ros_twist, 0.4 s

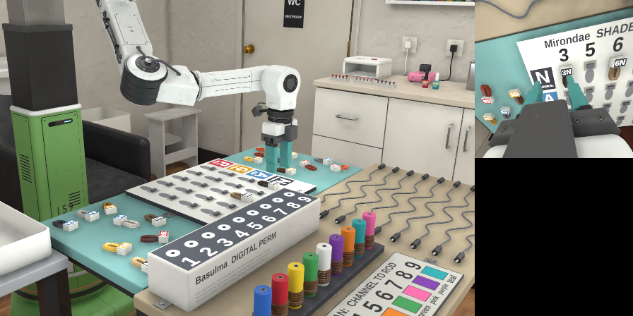R 794 146 65, 1 0 -100, 0 -100 0, 50. Base. Camera 1502 -888 494, -60 73 -31, 77 64 2

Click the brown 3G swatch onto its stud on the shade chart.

twist: {linear: {x: -0.053, y: 0.183, z: -0.006}, angular: {x: 0.00, y: 0.00, z: -0.02}}
gripper: {position: 0.050}
cmd_vel: {linear: {x: 0.000, y: 0.000}, angular: {z: 0.000}}
